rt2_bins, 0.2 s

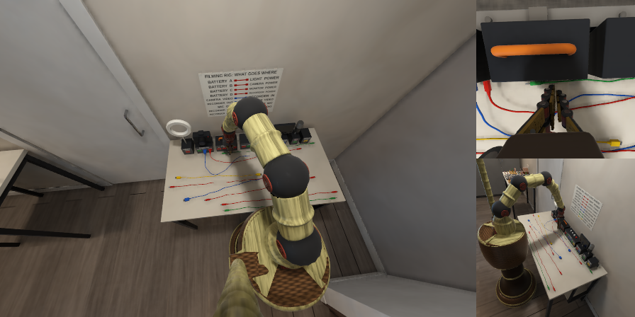R 651 174 57, 3 -1 -100, 1 -100 1, 2. Base. Head -6 61. Camera 46 187 1051, 48 -5 -88, -11 -99 0

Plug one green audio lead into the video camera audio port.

0 130 128 123 128 128 128 243 128 128 128 128 128
